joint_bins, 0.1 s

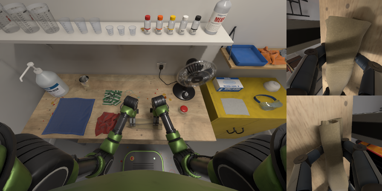R joints -20 -2 102 -2 -95 -158, 363 -92 942, -56 3 -83, -83 3 56, 9, tips 0 -20 144, 12 6 146, -12 6 146. L joints -23 -2 103 -2 -96 -159, 353 77 948, -56 1 -83, 83 -2 -56, 26, tips 0 41 145, 12 -2 146, -12 -1 146. Torso joints 779. Base. Head 0 58. Camera 102 0 1770, 53 0 -85, 0 -100 0

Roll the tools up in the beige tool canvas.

129 132 123 127 129 127 0 128 128 128 128 128 128 128 128 128 129 132 124 128 129 126 21 128 128 128 128 128 128 128 128 128 128 128 128 128 128 128
